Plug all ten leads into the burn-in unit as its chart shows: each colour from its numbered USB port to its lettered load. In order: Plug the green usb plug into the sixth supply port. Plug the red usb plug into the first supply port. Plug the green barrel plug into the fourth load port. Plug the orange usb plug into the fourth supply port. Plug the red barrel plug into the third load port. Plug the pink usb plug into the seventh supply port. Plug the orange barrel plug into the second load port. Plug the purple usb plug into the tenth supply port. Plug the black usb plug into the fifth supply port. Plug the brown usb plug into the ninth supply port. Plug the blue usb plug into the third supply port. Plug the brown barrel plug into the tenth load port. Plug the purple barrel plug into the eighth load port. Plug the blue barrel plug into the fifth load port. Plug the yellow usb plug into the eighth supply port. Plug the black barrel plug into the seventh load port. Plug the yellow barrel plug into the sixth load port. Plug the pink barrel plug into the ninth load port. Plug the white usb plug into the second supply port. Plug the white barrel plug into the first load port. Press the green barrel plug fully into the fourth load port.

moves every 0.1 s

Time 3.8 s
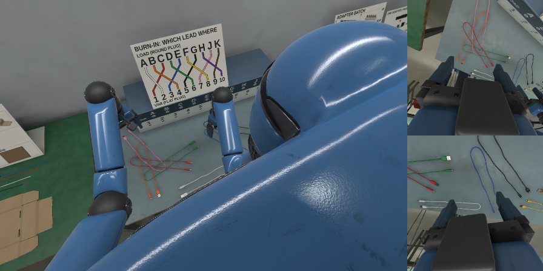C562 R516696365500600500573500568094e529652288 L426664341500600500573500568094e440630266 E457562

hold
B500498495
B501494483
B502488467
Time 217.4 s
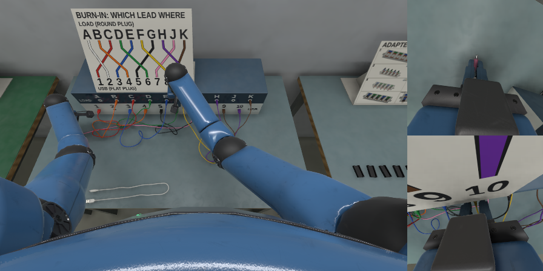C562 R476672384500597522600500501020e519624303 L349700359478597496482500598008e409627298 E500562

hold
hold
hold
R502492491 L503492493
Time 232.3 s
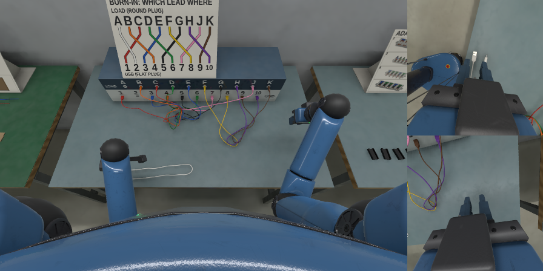C562 R591663355500593538600500500020e563649269 L413681304463593496490500599026e449650231 E500562

L499520500
L498525499500499500500
L498525499
L499523499
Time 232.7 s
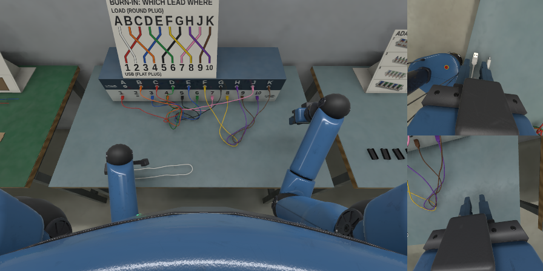C562 R591663355500593538600500500020e563649270 L413692304463593496489500599026e450650229 E500562

L500520500
L500515500500500500500
L500510500
L500507500
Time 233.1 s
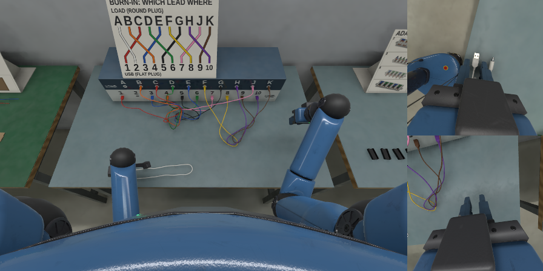C562 R591663355500593538600500500020e563649269 L412699304463593496489500599026e450650228 E500562

L500505500
hold
L500501500500500500474
hold
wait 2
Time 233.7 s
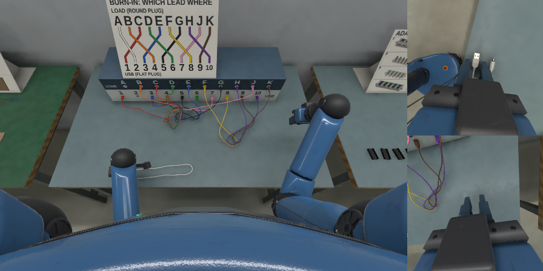C562 R591663355500593538600500500020e563649270 L412699304462593496489500599026e449650228 E500562

hold
hold
hold
hold
L491494501
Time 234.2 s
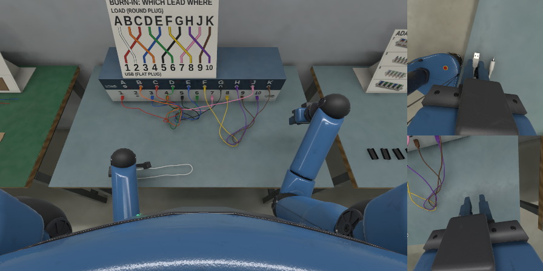C562 R591663355500593538600500500020e563649270 L412699304463593496489500599013e449650228 E500562

L481486505
L475479513499504499500
L473475520499509498500
L475474530498515496500
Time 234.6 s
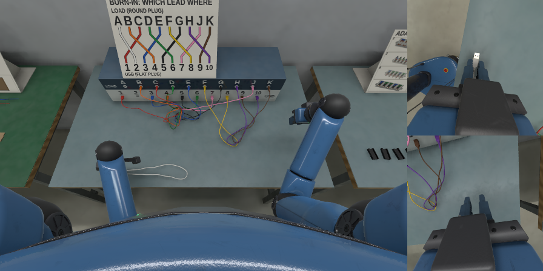C562 R591663355500593538600500500020e563649270 L402691309464593498495501600013e450651236 E500562

L478476538498521495500
L483479543498525495500
L487481546499526496500
L491484549500526497500
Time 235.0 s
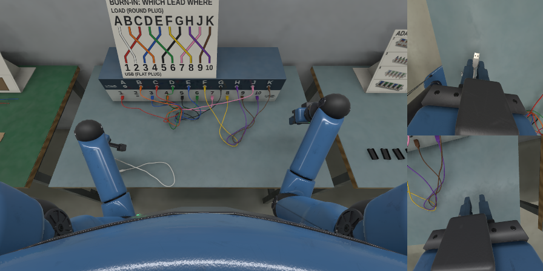C562 R591663355500593538600500500020e563649269 L395683325471596505526503597013e442651255 E500562

L495486550500526497500
L498489551501526497500
L501492552502527498500
L504494551502527499500
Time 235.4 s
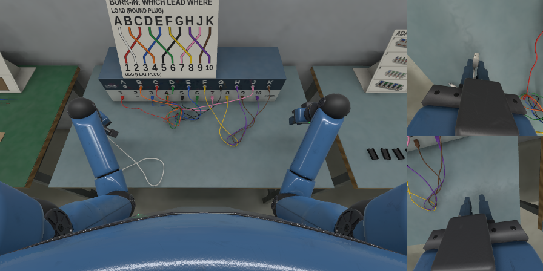C562 R591663355500593538600500500020e563649269 L393677347479597515562501579013e435648272 E500562

L506496551503526499500
L509499551503526499500
L512502551504526500500
L516506549505526501500
